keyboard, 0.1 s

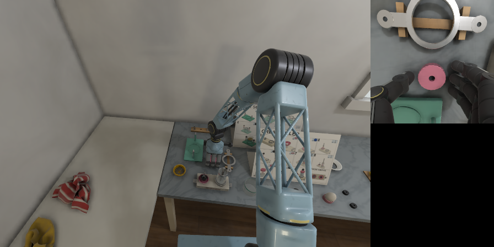R 174 892 635, 0 100 -1, -14 -1 -99, 73, tips 0 -49 176, 30 47 178, 0 47 178, -30 47 178. Base. Camera 1737, 0 68 73, 100 0 0

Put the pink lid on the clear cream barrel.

> x15 thumb 0 3 0 index 0 -3 0 middle 0 -3 0 ring 0 -3 0
